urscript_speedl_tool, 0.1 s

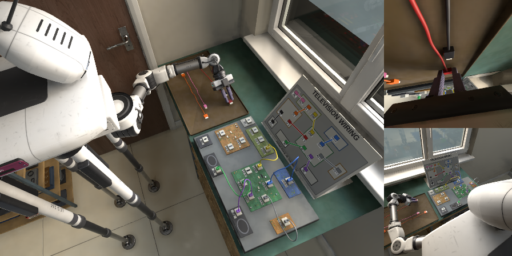R 94 979 809, 33 71 -62, 89 0 47, 20. Base. Camera 1006, -9 83 54, 99 11 0

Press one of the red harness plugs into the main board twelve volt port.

speedl(in_tool([-0.105, -0.009, -0.077, 0.00, 0.40, 0.06]), a=5)
rq_move(255)
set_base([0.000, 0.000, 0.00])
